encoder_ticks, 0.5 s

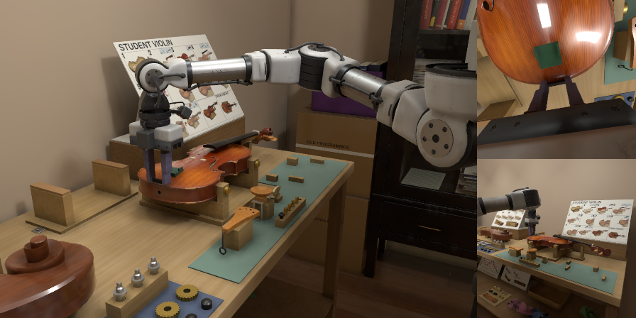R joints 44 101 -94 83 -78 88 -43, 821 -20 111, 0 0 -100, -99 14 0, 33. Torso joints 627. Base. Camera 336 758 464, 33 -88 -33, -94 -35 0
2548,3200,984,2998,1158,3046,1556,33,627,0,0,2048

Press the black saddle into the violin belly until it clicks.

2547,3188,974,2997,1148,3035,1556,0,627,0,0,2048
